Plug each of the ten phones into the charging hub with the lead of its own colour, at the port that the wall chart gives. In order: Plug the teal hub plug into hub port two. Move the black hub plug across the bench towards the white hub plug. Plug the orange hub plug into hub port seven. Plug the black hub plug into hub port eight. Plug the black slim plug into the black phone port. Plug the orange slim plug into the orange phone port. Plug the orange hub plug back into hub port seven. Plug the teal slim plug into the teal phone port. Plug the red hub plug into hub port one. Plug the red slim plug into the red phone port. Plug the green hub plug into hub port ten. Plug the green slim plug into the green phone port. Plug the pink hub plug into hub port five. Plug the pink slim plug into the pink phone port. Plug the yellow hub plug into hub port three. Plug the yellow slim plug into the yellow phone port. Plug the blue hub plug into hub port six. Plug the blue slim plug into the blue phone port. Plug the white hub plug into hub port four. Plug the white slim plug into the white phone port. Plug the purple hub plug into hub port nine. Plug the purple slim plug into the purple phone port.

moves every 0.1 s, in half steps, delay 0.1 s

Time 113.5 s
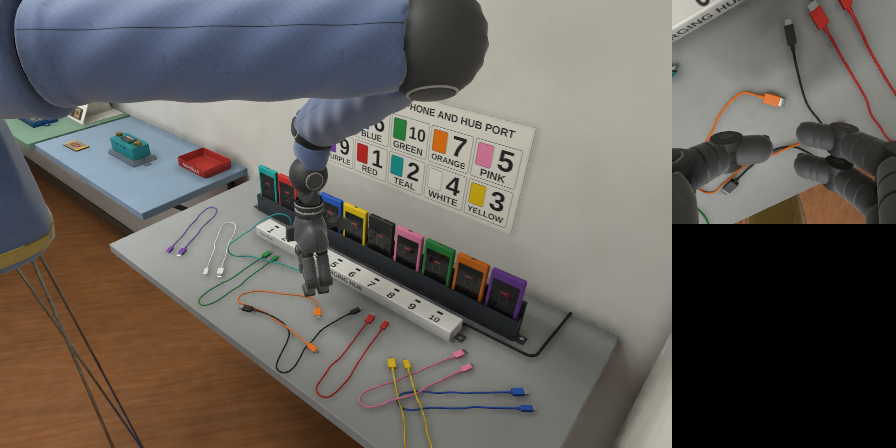C533 R490681462499600492540493409018t500479659i515519660m485520660e527533388

R503504504499404511500
R503506504499404511500e499488518
R503508504499404511500
R505510503500406512500
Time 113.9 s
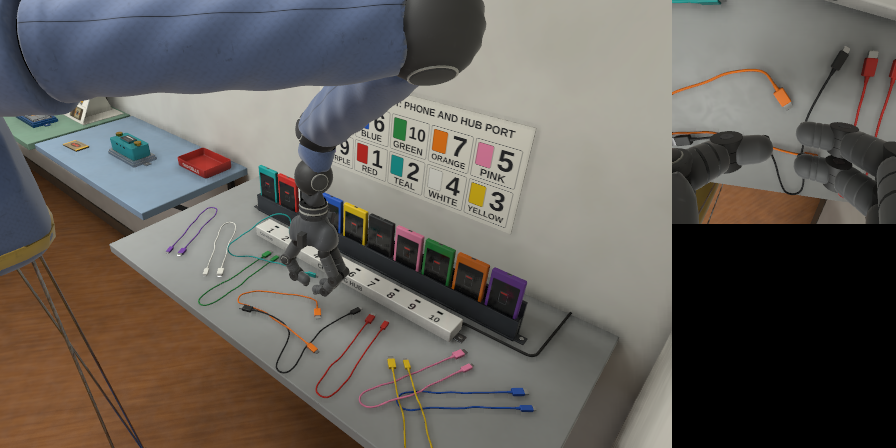C533 R491683463497599490590498456018t500479659i515519660m485520660e527530392

R507514504499420511500e502514505
R507516504499438511500e503542490
R504518502499464506500e503554481
R502520501e502546483
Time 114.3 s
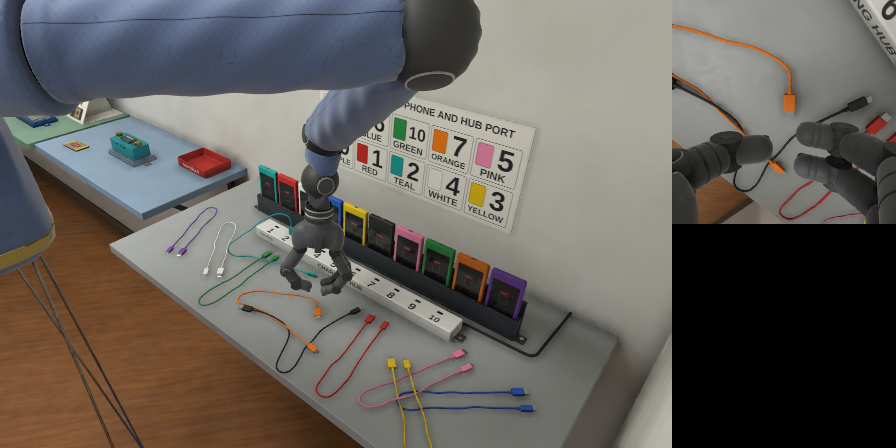C533 R493686463495599488600506507018t500479659i515519660m485520660e527532395

R500512500e501528489
Re500510496
hold
hold
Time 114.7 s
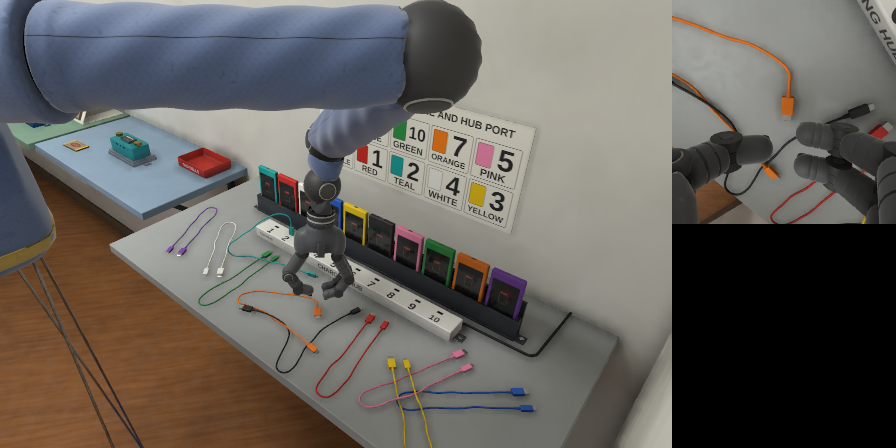C533 R493689463495599488599506509018t500479659i515519660m485520660e527538393

R496506507
R495518513
R495534522500502500500
R494546524
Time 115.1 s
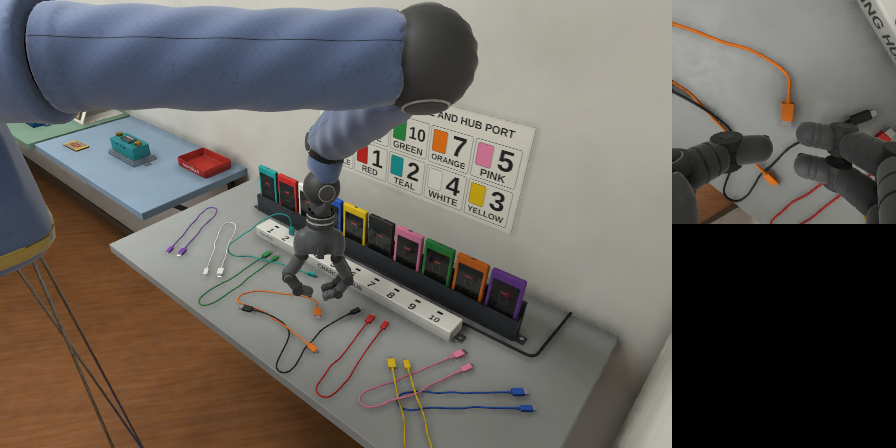C533 R493692465495599488599506509018t500479659i515519660m485520660e527539395

R496548520
R494542511
R496528507
R497518501
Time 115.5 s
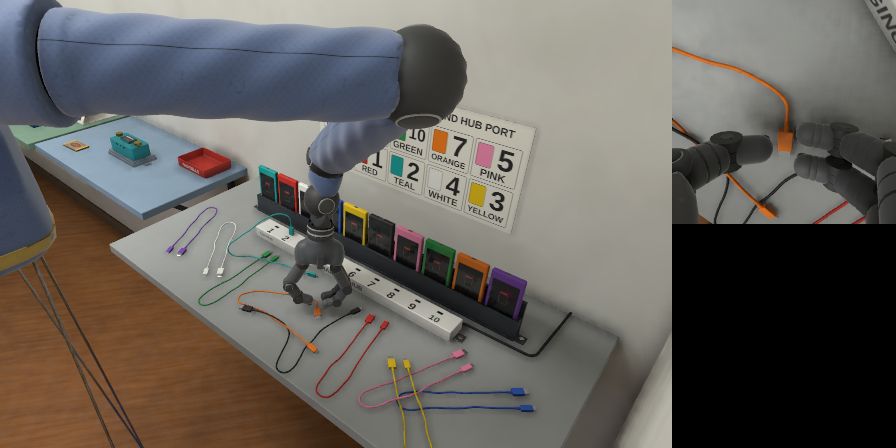C533 R492702469494599487599507508018t500479659i515519660m485520660e526546401

R498506499
hold
hold
hold
R497500501
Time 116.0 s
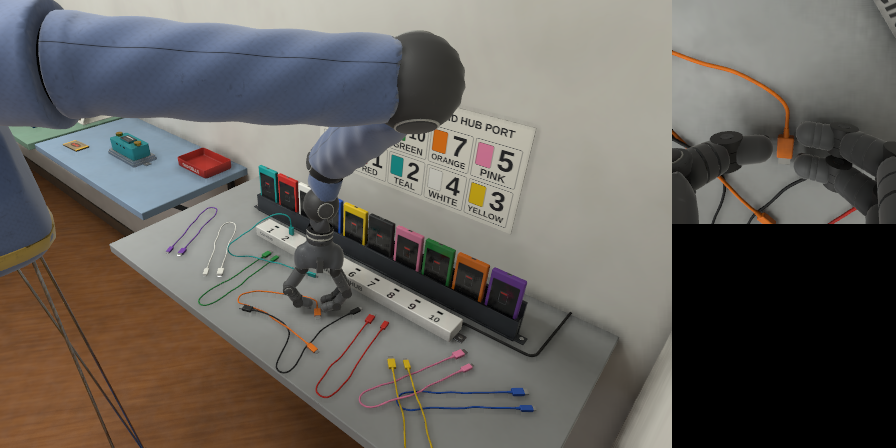C533 R492703469495599488599506508018t500479659i515519660m485520660e526548402

R499504502503502499500
R500508500
R498506499
R496506500
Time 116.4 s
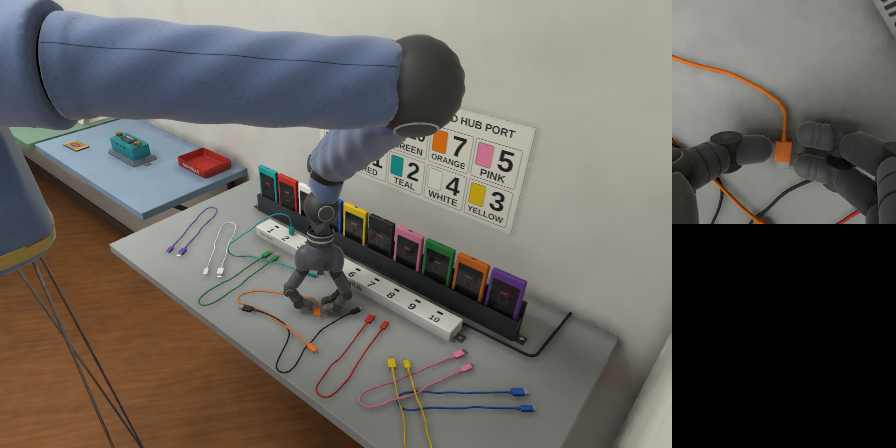C533 R493705469495599489600506507018t500479659i515519660m485520660e526549401

R496506500
R497506501
R497504501
R497496501i500501501
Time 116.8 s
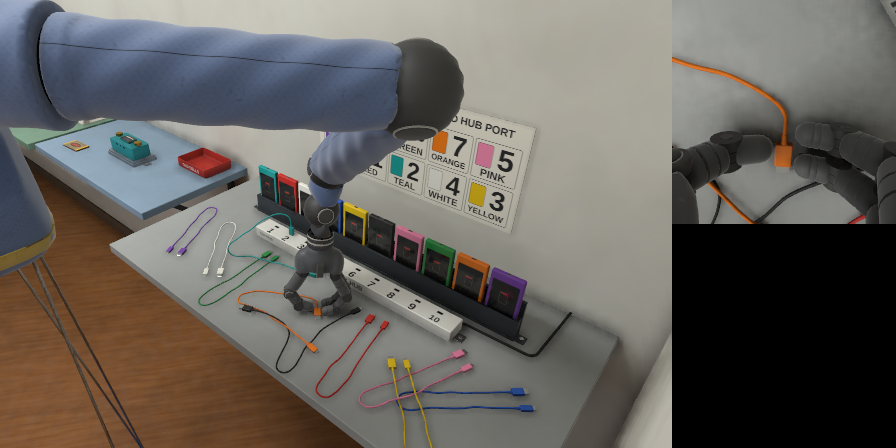C533 R493706469495599489600506507018t500479659i515518659m485520660e526550401

hold
hold
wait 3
Rt500505500i500495500m500495500
hold
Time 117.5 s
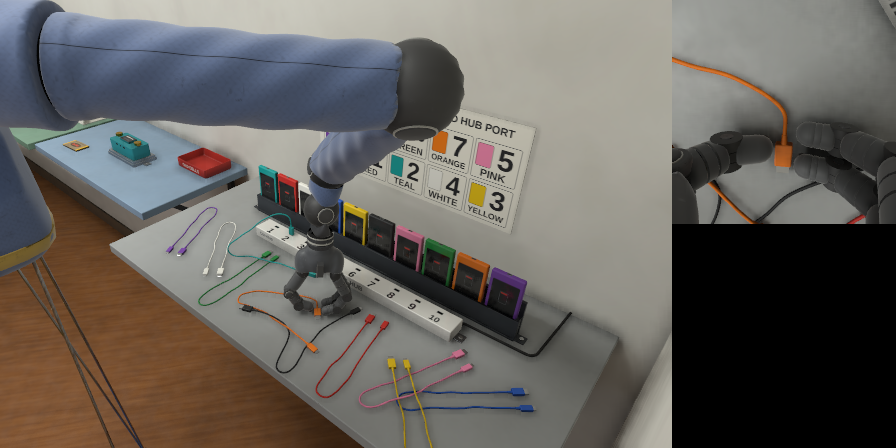C533 R493706469495599489600506507018t500479659i515519660m485520660e526550401

Rt500505500i500495500m500495500
Rt500504500i500495500m500495500
Rt500498500i500495500m500500499
Ri500495500m500500499
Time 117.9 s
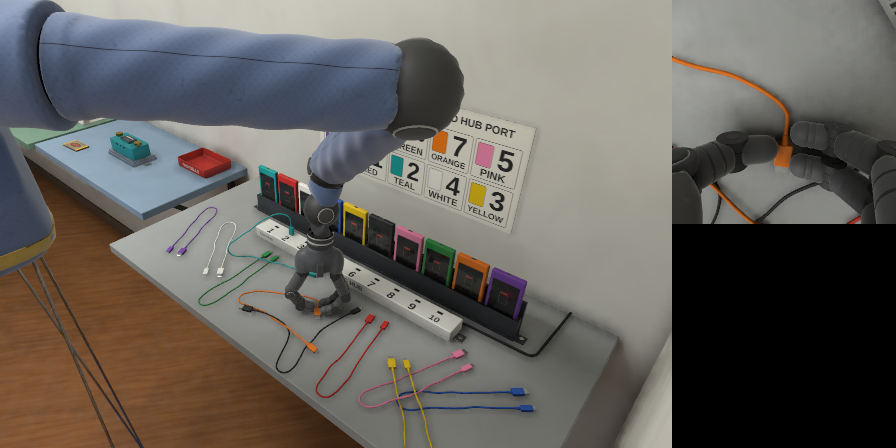C533 R493706469495599489600506507008t500484659i515514660m485516661e526550401

Ri500495500
Ri500495500
Ri500495500
Ri500495500
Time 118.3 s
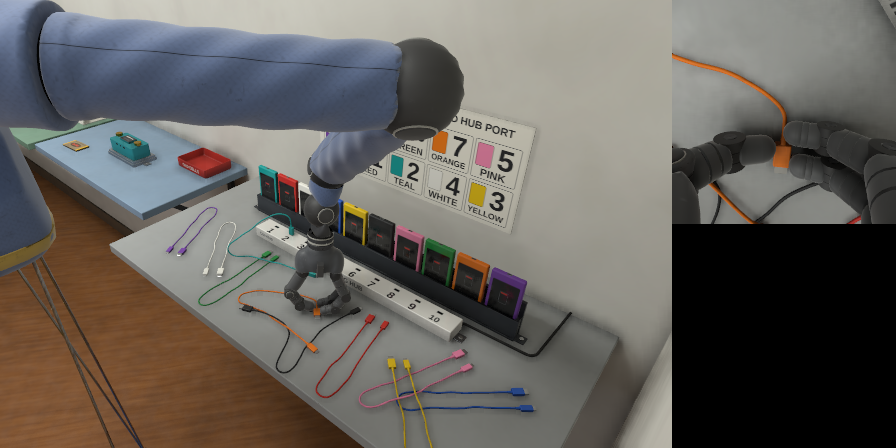C533 R493706469495599489600506507008t500481659i515508660m485515660e526550401

Rt500503499i500499499m500499500
Rt500507497i500497497m500496498
Rt500511495i500494496m500493497
Ri500493495m500492496
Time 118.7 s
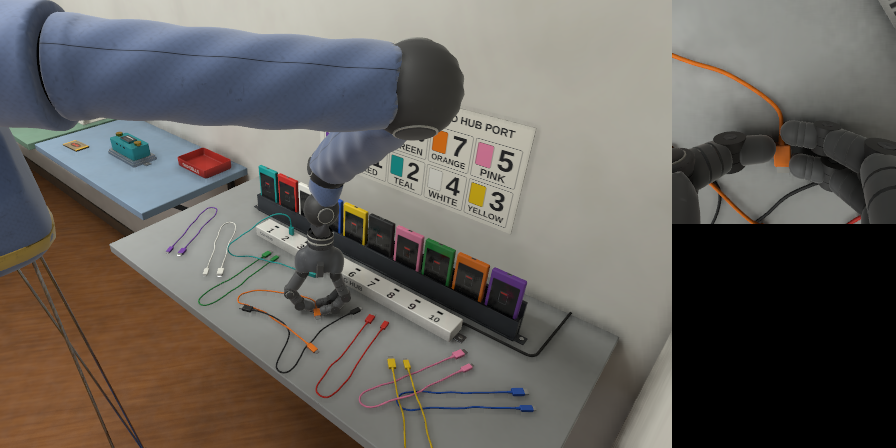C533 R493706469495599489600506507007t500482659i515507661m485515660e526550401

hold
R498500499t500509496i500492495
hold
hold
hold
